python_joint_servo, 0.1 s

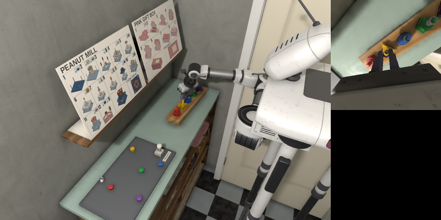R joints 95 96 -84 113 -96 80 -133, 659 -307 125, 28 -14 -95, -46 -89 0, 17. Torso joints 614. Base. Camera 233 817 1015, 34 -69 -64, -90 -44 1
arm.servo_j([1.654, 1.675, -1.473, 1.979, -1.669, 1.398, -2.316])
arm.gripper.move(0.017)
torso.move(0.614)
base.move(0.000, 0.000, 0.000)

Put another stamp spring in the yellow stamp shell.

arm.servo_j([1.652, 1.661, -1.496, 1.982, -1.691, 1.382, -2.311])
arm.gripper.move(0.000)
